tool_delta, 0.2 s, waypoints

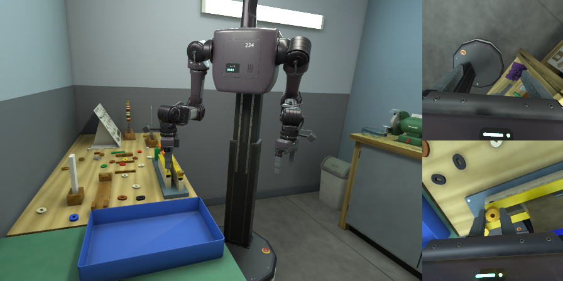R -161 353 920, -1 100 0, -7 0 100, 25. L 316 341 911, 0 100 0, -68 0 -73, 110. Base. Camera 1252, 1 26 97, 100 -5 0

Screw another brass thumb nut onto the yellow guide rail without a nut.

R499500505500500500475 L500500500 B500500500
